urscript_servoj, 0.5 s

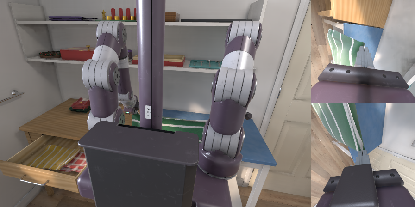R joints 12 0 35 130 0 -28 -101, 418 -263 1085, 67 -13 -73, 74 5 67, 2. L joints 6 2 35 131 -1 -29 -95, 421 225 1080, 67 6 -74, 74 -3 67, 2. Torso joints 810. Base. Camera -407 -88 1537, 88 20 -42, 23 -97 1
servoj([0.2040, 0.0059, 0.6137, 2.2751, -0.0077, -0.4950, -1.7620]) # right
rq_move(250) # right
servoj([0.1029, 0.0302, 0.6030, 2.2843, -0.0114, -0.5061, -1.6657]) # left
rq_move(250) # left
set_torso([0.810])
set_base([0.000, 0.000, 0.0000])

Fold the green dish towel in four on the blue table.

servoj([0.2062, -0.0036, 0.6145, 2.2856, -0.0049, -0.4985, -1.7666]) # right
rq_move(255) # right
servoj([0.1033, 0.0207, 0.6038, 2.2948, -0.0048, -0.5093, -1.6717]) # left
rq_move(254) # left
set_base([0.103, 0.000, -0.0040])
